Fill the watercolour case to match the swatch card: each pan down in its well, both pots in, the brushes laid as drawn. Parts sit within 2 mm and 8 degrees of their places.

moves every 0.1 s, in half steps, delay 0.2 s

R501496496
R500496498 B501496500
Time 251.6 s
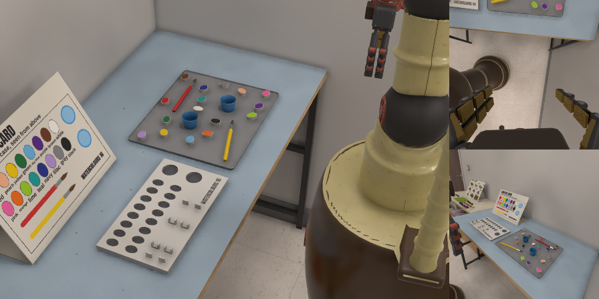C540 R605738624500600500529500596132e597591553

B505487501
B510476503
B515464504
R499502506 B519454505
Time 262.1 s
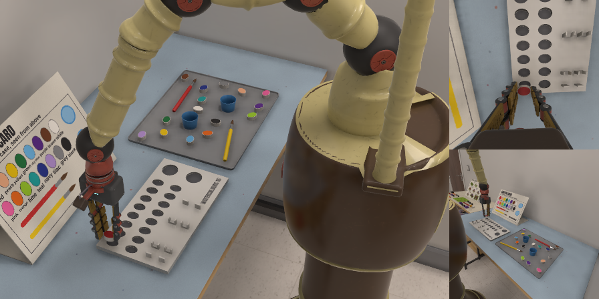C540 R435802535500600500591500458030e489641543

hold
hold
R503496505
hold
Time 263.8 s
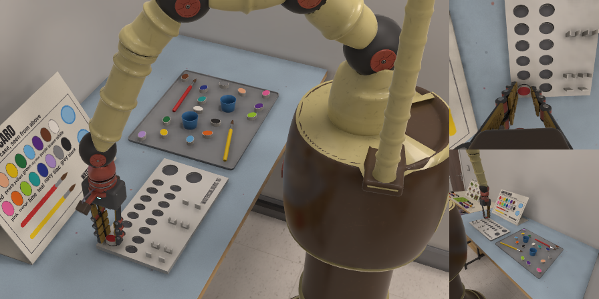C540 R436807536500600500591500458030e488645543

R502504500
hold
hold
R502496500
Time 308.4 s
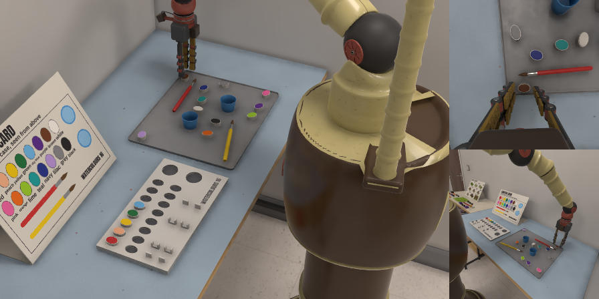C540 R475804716500600500460500408042e523671646

R501508496500502500500
R501518496500502500484
R501520496
R500514498502500500500
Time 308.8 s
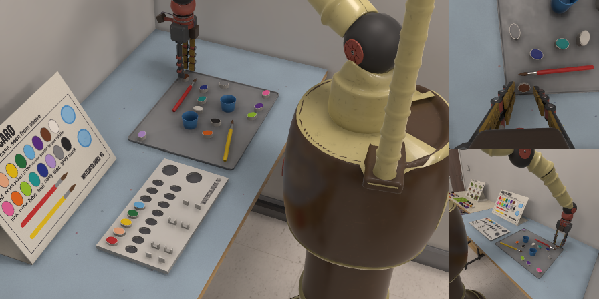C540 R475806716500600499459499409042e523673646

hold
hold
hold
hold
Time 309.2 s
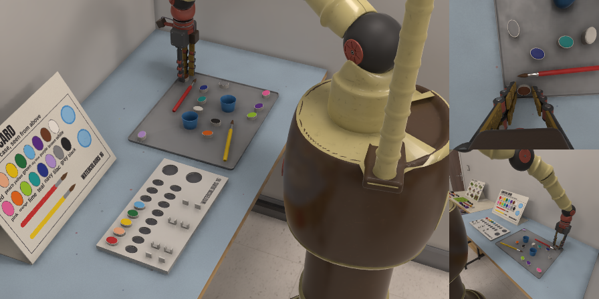C540 R475809716500600500459500409030e523675646

hold
hold
R500482498
R501466494
R500446480
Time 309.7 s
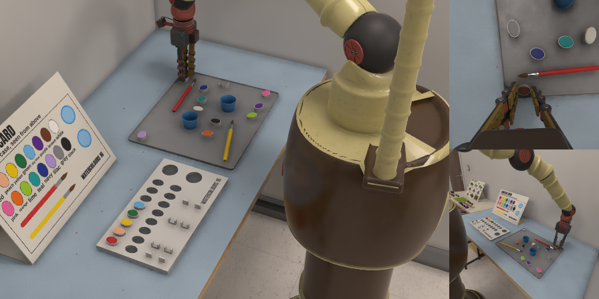C540 R475808716500600500459500409030e523674646

R498438459500498500500
R493442427500488500500
R489458396498478498500
R486476381498466498500
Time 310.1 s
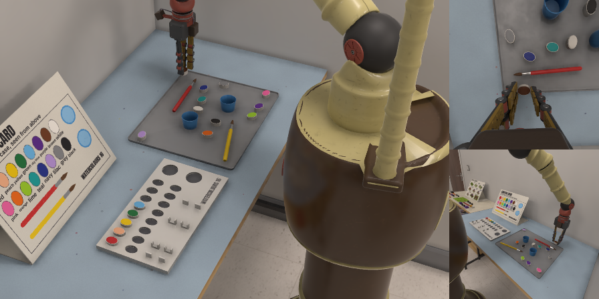C540 R474797708499600501462500407030e522658641

R485488376498456500500
R487496377498452500500
R487498377498454500500
R487498377498454500500
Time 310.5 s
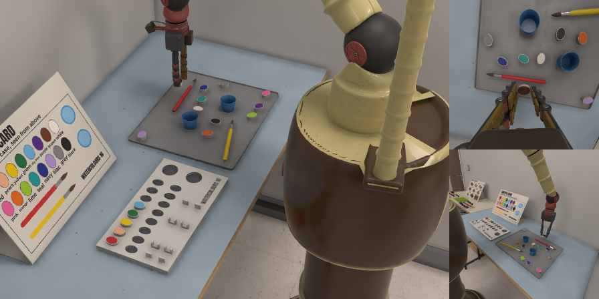C540 R470794682500600501492501400030e518645629

R485496374498452500500
R485496374498452500500
R485498376498454500500
R487498377498454500500
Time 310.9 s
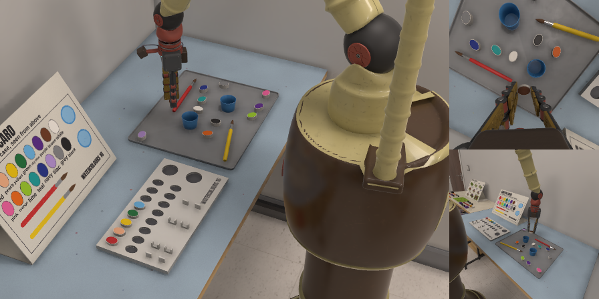C540 R467794655500600501527501404030e513637616

R487498377498452500500
R487496377498452500500
R485496376498454500500
R485498376498454500500
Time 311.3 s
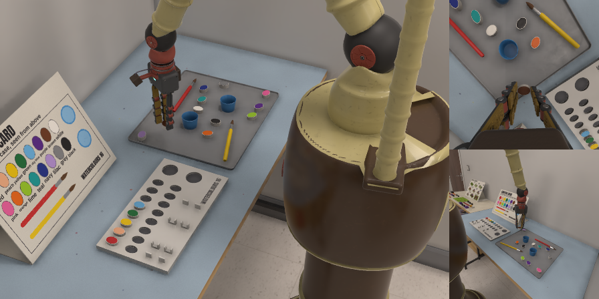C540 R463794628500600501559500419030e508632601

R485500376500452502500
R487502377498454502500
R487508379498460500500
R486520393498472500500
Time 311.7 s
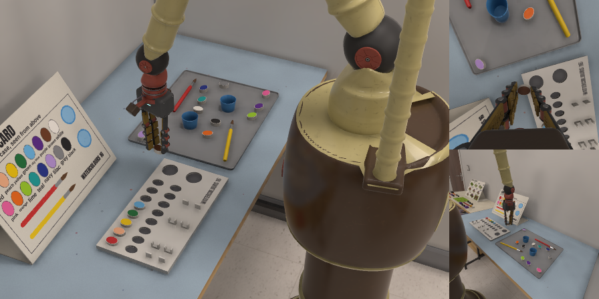C540 R460794602500600501583501445030e503630585

R488532412498484502500
R493534445498492502500
R499528477
R501516496
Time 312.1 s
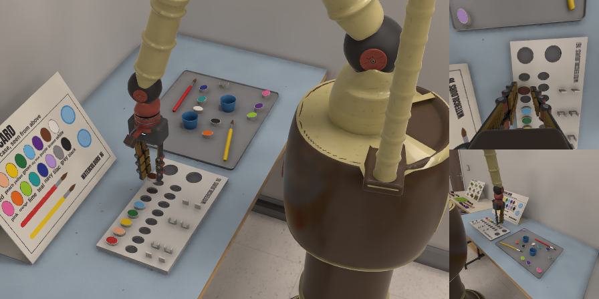C540 R457801582500600501591500458030e498634574

hold
hold
hold
hold
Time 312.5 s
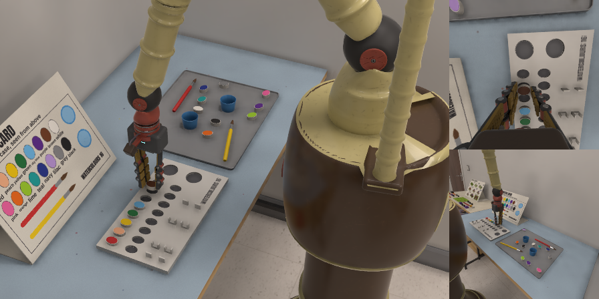C540 R457803582500600500591500458030e497636574

hold
hold
R503498505
hold
hold
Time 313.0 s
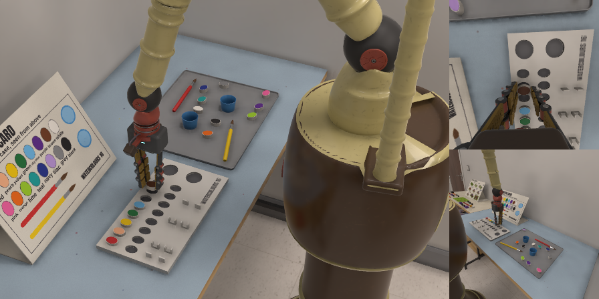C540 R457803582500600500591500458030e497636574

R502496502
hold
R502500502
R502508500
R502514500
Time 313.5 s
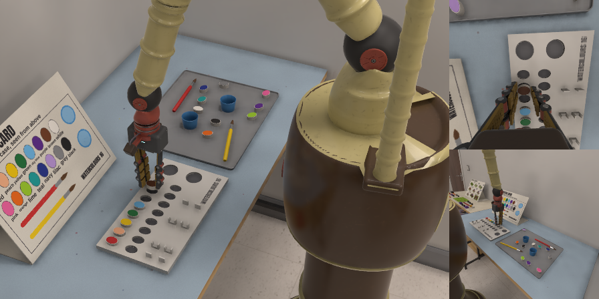C540 R457803582500600500591500458030e497636574

R502514500
R502510502
R502506502
R502504500
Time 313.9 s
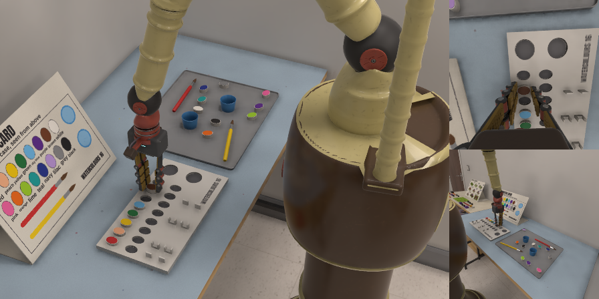C540 R457807582500600500591500458030e496639574

hold
hold
R502496500
hold
hold
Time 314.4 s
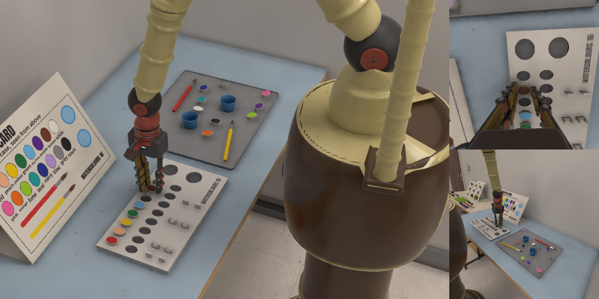C540 R457807582500600500591500458030e496640574

hold
R502498502500500500512
hold
hold
hold
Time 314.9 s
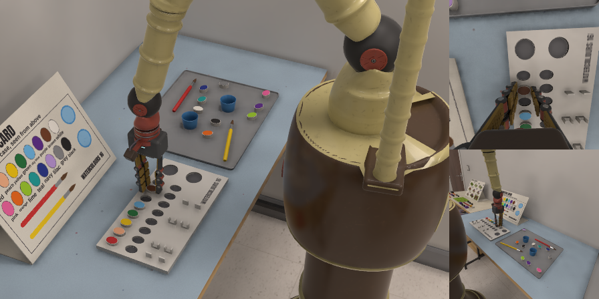C540 R457807582500600500591500458030e495640574

hold
hold
R504494501
R504486501
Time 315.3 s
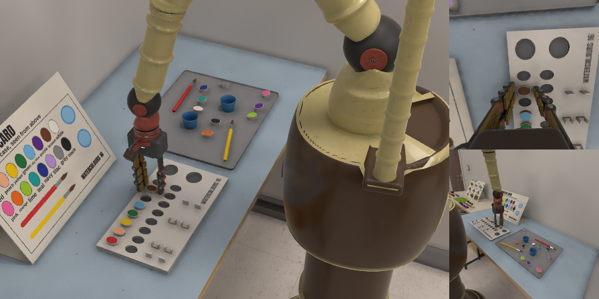C540 R457808582500600500591500458042e495640574

R504476503
R507462514
R512450531
R520452561
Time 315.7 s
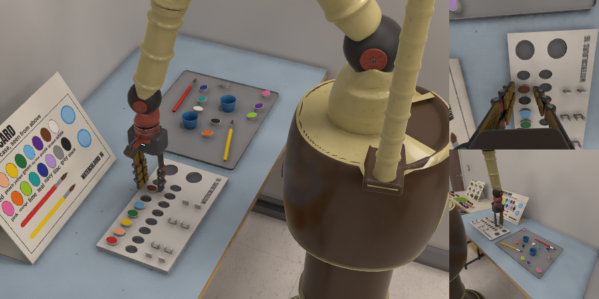C540 R458803583500600500591500458042e497636575

R532466590
R538480610500498500500
R539490616
R541496617500498498500
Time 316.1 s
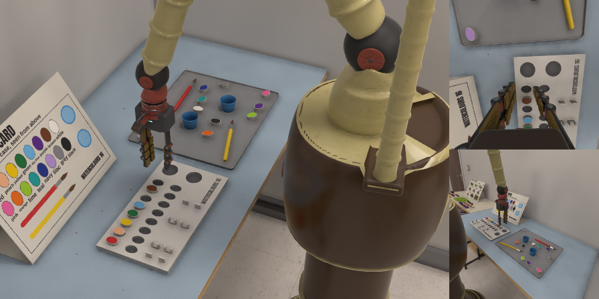C540 R463796601499600500591501458042e504630586

R541498615500496498500
R539498614
R539496616502498500500
R539496616
